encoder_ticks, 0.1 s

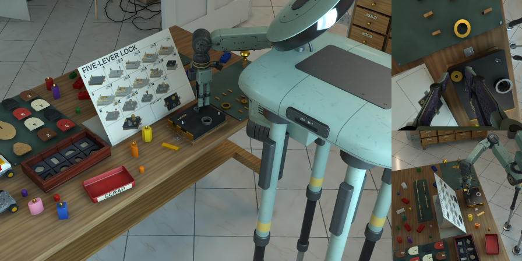R joints 77 109 -82 122 -69 86 157, 612 -86 870, 0 0 -100, -93 36 0, 35. Torso joints 582. Base. Camera -488 1015 1960, 56 -54 -63, -70 -71 0
2923,3294,1117,3434,1260,3030,3830,35,582,0,0,2048

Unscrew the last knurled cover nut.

2923,3293,1116,3434,1259,3029,3830,14,582,0,0,2048
